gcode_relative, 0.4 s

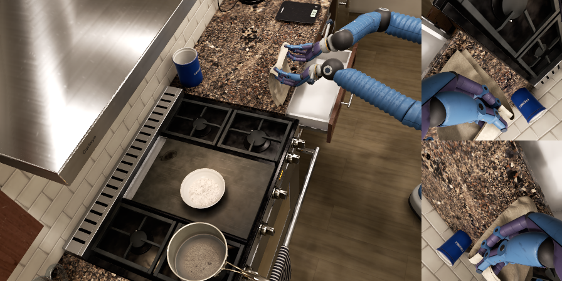R 789 -658 1120, 83 -52 18, 10 -18 -98, 0, tips 14 36 144, 25 46 143, 6 48 144, -10 43 138. L 895 -555 1118, 65 -73 20, -14 14 98, 0, tips 14 -36 143, 24 -49 142, 6 -50 142, -11 -45 138. Camera 1418 565 2310, -9 -61 -79, -92 36 -17

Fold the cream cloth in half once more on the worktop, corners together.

T1 G91 G1 X-17.7 Y17.2 Z31.2 A5.5 B5.3 C-0.2 S0.0
T2 G91 G1 X-17.2 Y17.2 Z29.2 A5.2 B5.5 C0.3 S0.6
T2 M100 (thumb) -0.1 -1.6 0.2
T2 M100 (index) -0.5 1.1 0.4
T2 M100 (ring) -0.1 1.1 1.0
